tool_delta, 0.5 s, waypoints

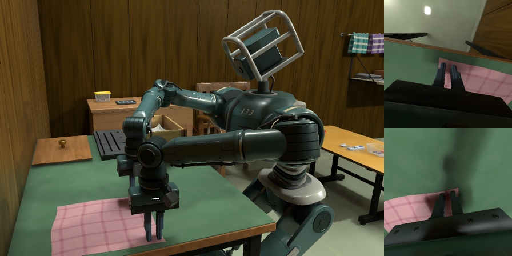R -156 445 866, -1 100 0, 94 1 33, 15. L -83 445 663, -1 100 0, -95 -1 -33, 14. Base. Camera 458, 0 26 97, 100 -2 0

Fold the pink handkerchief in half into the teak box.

R499535502500500500503 L500465502501500500501 B500500500
